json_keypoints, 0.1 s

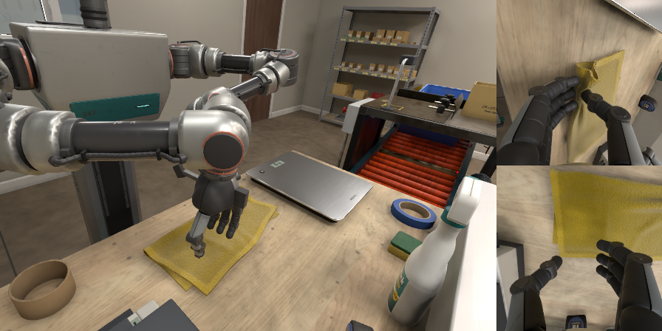R 632 -73 88, -6 -5 -100, -27 96 -3, 53, tips 0 -36 145, 23 35 147, 0 35 147, -23 35 147. L 490 121 36, 53 3 -85, 85 5 53, 7, tips 0 12 145, 23 -9 146, 0 -13 148, -23 -10 146. Camera 912 -320 445, -56 68 -46, 74 67 8
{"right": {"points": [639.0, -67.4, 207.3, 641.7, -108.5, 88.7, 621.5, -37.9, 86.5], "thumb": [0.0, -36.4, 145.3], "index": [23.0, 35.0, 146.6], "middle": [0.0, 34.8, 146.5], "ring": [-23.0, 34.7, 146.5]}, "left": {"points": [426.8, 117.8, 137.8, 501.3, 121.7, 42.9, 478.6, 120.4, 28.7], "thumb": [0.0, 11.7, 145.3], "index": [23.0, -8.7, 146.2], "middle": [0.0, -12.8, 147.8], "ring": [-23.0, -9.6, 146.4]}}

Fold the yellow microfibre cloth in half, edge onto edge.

{"right": {"points": [653.5, -69.3, 200.1, 648.8, -108.5, 80.9, 635.4, -35.9, 80.4], "thumb": [0.0, -37.0, 145.6], "index": [23.0, 35.5, 146.4], "middle": [0.0, 35.1, 146.5], "ring": [-23.0, 34.7, 146.3]}, "left": {"points": [426.6, 117.7, 137.9, 498.3, 121.4, 41.2, 481.3, 120.5, 30.6], "thumb": [0.0, 9.0, 144.2], "middle": [0.0, -9.8, 146.8], "ring": [-23.0, -9.3, 145.8]}}
